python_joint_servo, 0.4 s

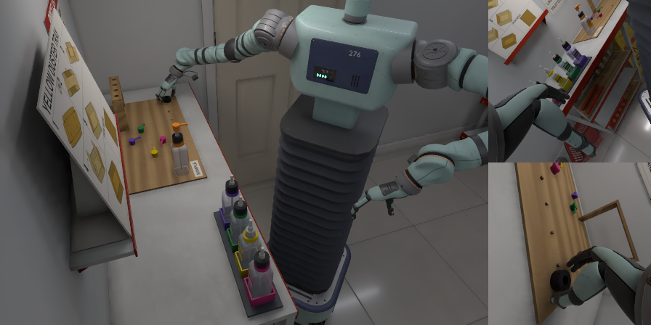R joints -36 44 58 38 116 -63 -86, -82 -785 30, -7 -30 -95, 97 -24 0, 54, tips 13 6 105, 18 74 106, 3 72 106. L joints 66 85 -91 131 79 -30 13, 336 209 183, 0 0 -100, -50 87 0, 81, tips 13 10 103, 18 -89 104, 3 -90 105. Torso joints 401. Base. Camera 1042 192 879, -68 -34 -65, -46 89 1
right.servo_j([-0.621, 0.766, 1.008, 0.658, 2.025, -1.103, -1.494])
right.gripper.move(0.054)
right.move_thumb(0.013, 0.006, 0.105)
right.move_index(0.018, 0.074, 0.106)
right.move_middle(0.003, 0.072, 0.106)
left.servo_j([1.145, 1.486, -1.584, 2.282, 1.371, -0.526, 0.233])
left.gripper.move(0.081)
left.move_thumb(0.013, 0.010, 0.103)
left.move_index(0.018, -0.089, 0.104)
left.move_middle(0.003, -0.090, 0.105)
torso.move(0.401)
base.move(0.000, 0.000, 0.000)

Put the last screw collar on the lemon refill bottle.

right.servo_j([-0.602, 0.774, 1.010, 0.621, 2.023, -1.102, -1.520])
right.gripper.move(0.042)
right.move_thumb(0.013, 0.012, 0.105)
right.move_index(0.018, 0.068, 0.106)
right.move_middle(0.003, 0.064, 0.106)
